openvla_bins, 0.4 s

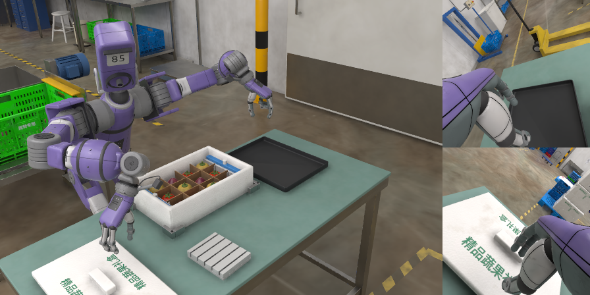R -277 265 1237, 4 89 46, -57 40 -72, 46, tips 15 16 125, 24 77 126, 6 77 125, -10 40 66. L 152 -127 1702, 3 89 46, -95 -11 29, 31, tips 15 -15 124, 15 -79 125, 6 -43 74, -10 -40 66. Base. Camera 905, -4 -89 -46

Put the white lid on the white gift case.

96 158 92 129 161 145 123 128 128 128 128 128 128 128 128 128 128 128 128 128 128 128 128 128 128 81 128 128 128 128 128 128 128 128 128 128 128 128 128 128 128
